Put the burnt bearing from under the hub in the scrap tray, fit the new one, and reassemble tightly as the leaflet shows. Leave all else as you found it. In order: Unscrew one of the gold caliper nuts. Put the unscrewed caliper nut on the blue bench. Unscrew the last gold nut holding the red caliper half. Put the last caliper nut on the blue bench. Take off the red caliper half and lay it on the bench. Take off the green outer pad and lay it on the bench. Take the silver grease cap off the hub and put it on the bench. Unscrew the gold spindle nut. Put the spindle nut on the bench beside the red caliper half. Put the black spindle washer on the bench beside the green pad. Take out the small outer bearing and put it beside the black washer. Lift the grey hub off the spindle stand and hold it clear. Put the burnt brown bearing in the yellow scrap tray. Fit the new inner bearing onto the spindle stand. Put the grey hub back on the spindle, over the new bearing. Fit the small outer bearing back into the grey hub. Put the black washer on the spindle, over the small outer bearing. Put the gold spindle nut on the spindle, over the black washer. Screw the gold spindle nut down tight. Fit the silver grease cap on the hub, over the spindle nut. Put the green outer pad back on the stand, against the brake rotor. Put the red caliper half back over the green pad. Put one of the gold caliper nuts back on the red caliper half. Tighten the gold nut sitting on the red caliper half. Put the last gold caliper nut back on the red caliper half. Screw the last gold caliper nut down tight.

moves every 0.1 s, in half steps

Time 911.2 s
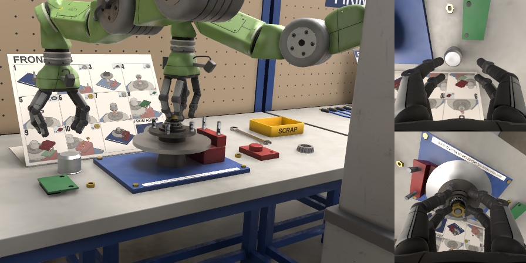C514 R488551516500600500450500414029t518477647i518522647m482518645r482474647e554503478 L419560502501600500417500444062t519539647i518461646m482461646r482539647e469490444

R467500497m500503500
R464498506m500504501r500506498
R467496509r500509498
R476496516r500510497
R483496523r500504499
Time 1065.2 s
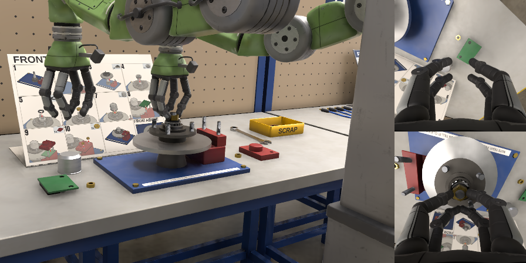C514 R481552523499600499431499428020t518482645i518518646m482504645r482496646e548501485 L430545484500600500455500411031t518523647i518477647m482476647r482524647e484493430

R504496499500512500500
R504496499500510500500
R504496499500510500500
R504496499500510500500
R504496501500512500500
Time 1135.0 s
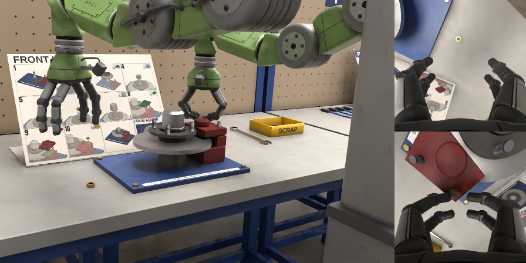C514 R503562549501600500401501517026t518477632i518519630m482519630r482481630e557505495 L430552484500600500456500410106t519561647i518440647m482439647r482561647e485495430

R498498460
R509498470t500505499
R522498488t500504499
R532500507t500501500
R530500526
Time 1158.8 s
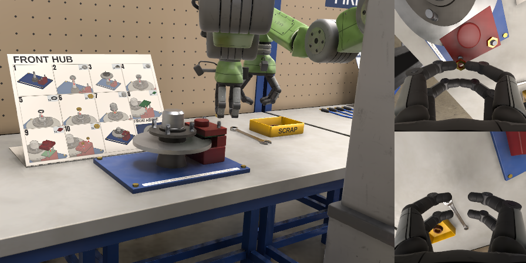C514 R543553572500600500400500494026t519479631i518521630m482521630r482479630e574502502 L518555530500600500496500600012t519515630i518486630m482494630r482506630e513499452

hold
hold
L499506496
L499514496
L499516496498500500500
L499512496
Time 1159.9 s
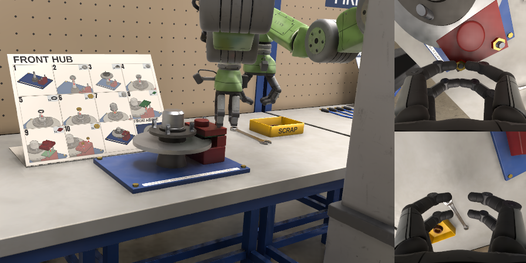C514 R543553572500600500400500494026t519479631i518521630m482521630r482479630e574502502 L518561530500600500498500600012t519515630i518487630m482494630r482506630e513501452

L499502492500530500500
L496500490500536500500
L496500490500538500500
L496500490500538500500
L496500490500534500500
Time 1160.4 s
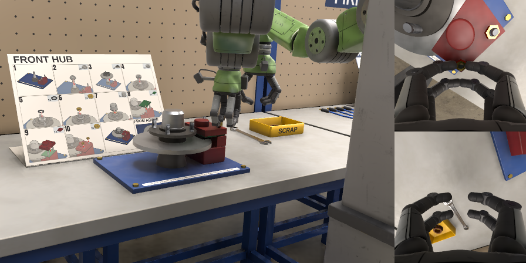C514 R543553572500600500400500494026t519479631i518521630m482521630r482479630e574502502 L518561528500600500531500595012t519515630i518487630m482494630r482506630e513503451

L497500492500522500500
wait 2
Lt500496498i500506498m500505498r500495498
Lt500498499i500502499m500502499r500498499
Lt500501500i500499500m500499500r500501500
Lt500501500r500501500
Lt500502500i500498500m500498500r500502500
Lt500502500i500497500m500498500r500502500
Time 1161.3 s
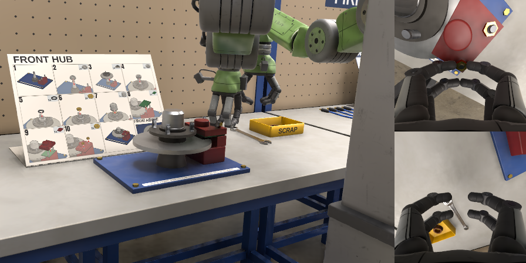C514 R543553572500600500400500494026t519479631i518521630m482521630r482479630e574502502 L518561528499600500537500593016t519517631i518486630m482492630r482507630e513503451

Lt500505500i500494500m500493500r500507500
Lt500505500i500496500m500490500r500511500
Lt500502500i500498500
Lt500498500
hold
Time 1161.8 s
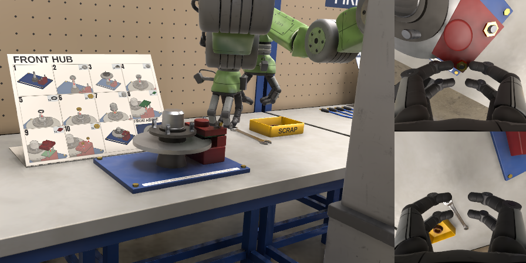C514 R543553572500600500400500494026t519479631i518521630m482521630r482479630e574502502 L518561528500600500537500593025t519521631i518481631m482482630r482518630e513503451

L500498498
L498498500500496500500m500499500
L485500508500476500500
L472500515500460500500
L477502510500470500500
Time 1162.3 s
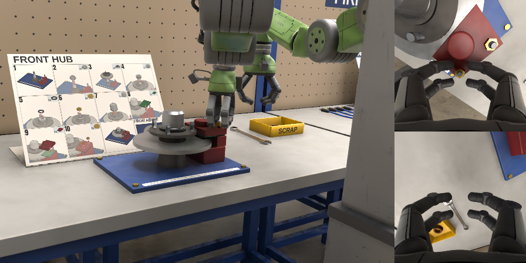C514 R543553572500600500400500494026t519479631i518521630m482521630r482479630e574502502 L514561530500600499519501598023t519519631i518481631m482481630r482519630e512502453

L492504503502488500500
hold
hold
L499498496500500500500
hold
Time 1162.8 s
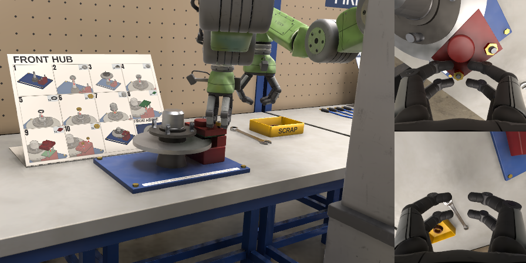C514 R543553572500600500400500494026t519479631i518521630m482521630r482479630e574502502 L514562530500600500517500599023t519519631i518481631m482481630r482519630e512502453

hold
hold
L505498483
L513498470
L525500468
L535498478
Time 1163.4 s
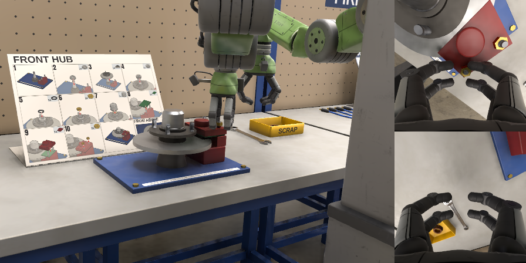C514 R543553572501600500400501494026t519479631i518521630m482521630r482479630e574502502 L516562527499600500517500599025t519522632i518481631m482481630r482519630e513503449

L537500492
L529502504t500493497
L511500519
L492498528
L472498527t500501500
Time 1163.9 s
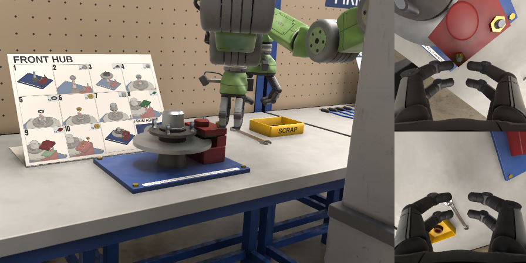C514 R543553572500600500400500494026t519479631i518521630m482521630r482479630e574502502 L521562530500600499517501599021t519518630i518481631m482481630r482519630e515501453

L462498516
L462498500
L472498488i500506499
L490498473
L509498466i500501500
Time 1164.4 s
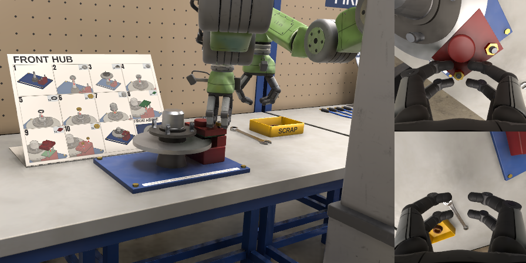C514 R543553573501600500400501494026t519479631i518521630m482521630r482479630e574502502 L514562530500600500517500599022t519519630i518482631m482481630r482519630e512502452

L527498467
L537498478i500499500
L537502492
L527502506t499493498
L509498521t499494499
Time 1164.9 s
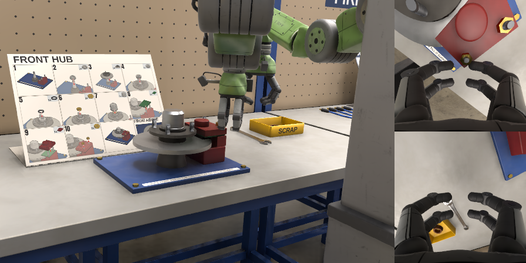C514 R543553572500600500400500494026t519479631i518521630m482521630r482479630e574502502 L522562527500600500517500599023t519520630i518481631m482481630r482519630e515503450

L490498528t500498500
L471500525t500501500
L464500516
L462498500
L472498488i500506499
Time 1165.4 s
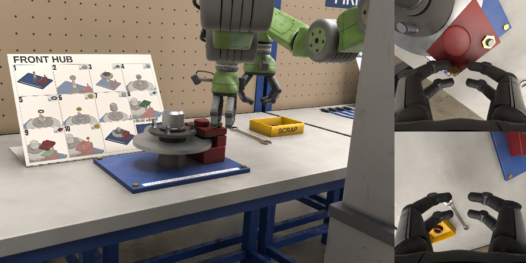C514 R543553572500600500400500494026t519479631i518521630m482521630r482479630e574502502 L516562531500600500517500599025t518519630i518478631m482481630r482519630e513501454

L490498473
L509500466i500501499
L525498468
L537498478i500499500
L537500492t500497499
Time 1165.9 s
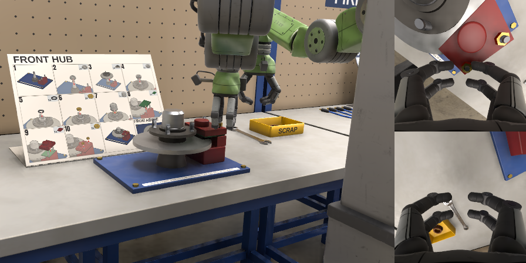C514 R543553572501600500400501494026t519479631i518521630m482521630r482479630e574502502 L518561526500600500517500599028t518525632i518481630m482481630r482519630e513503449

L529502506t500493498
L509500519t500495498
L490498528t500498499
L471498525t500501500
L464498516
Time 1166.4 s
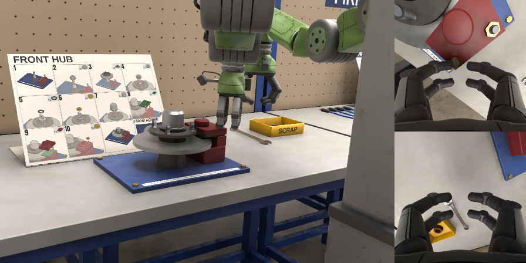C514 R543553572500600500400500494026t519479631i518521630m482521630r482479630e574502502 L520562531500600499517501599025t518518630i518478631m482481630r482519630e514501454

L464498502
L472498488i500506499
L490498473
L509500464i500501499
L527498467i500499500
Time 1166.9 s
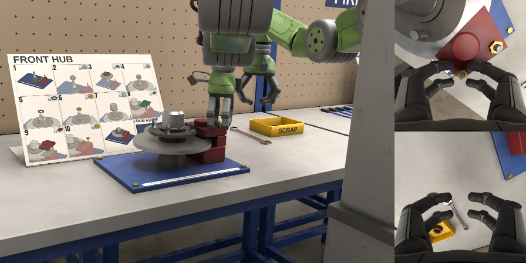C514 R543553573501600500400501494026t519479631i518521630m482521630r482479630e574502502 L515562528500600500517500599022t518519630i518482630m482481630r482519630e512503450

L535498478i500499500
L537502492
L529502504t500493497
L509498519t500494498
L491496530t500498499
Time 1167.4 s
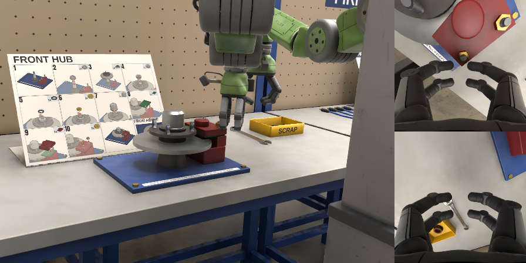C514 R543553572500600500400500494026t519479631i518521630m482521630r482479630e574502502 L522562528500600500517500599022t518518630i518481630m482481630r482519630e515502451

L473500524t500501500
L464500516t500502501
L462498502
L472498488i500506499
L490498473
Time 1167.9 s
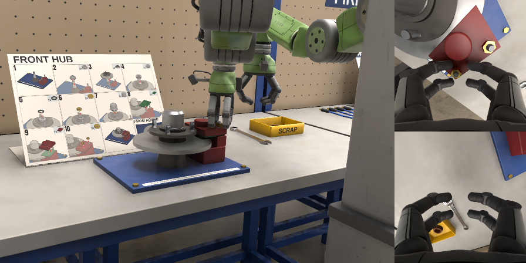C514 R543553572501600500400501494026t519479631i518521630m482521630r482479630e574502502 L514562531500600500517500599023t518519630i518480631m482481630r482519630e512501454

L509498464i500501500
L527498467
L535498478
L538502494t500496499
L529504506t500493497
